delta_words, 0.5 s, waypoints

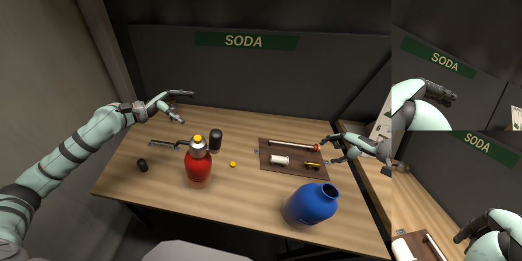R 413 443 298, -31 94 16, -22 -24 94, 31, tips 13 9 105, 13 69 106, 5 37 63. L -33 312 368, 95 21 -22, -26 20 -94, 81, tips 13 10 103, 18 -89 104, 3 -89 105. Base. Head 12 43. Camera 619, -2 75 66, 100 2 0

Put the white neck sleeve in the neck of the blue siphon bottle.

R left 46 down 110 away 52 tipnear 14 cw 23 tipleft 15 open 1t500500500i500500500m500500499 L right 0 B500500500 E499500
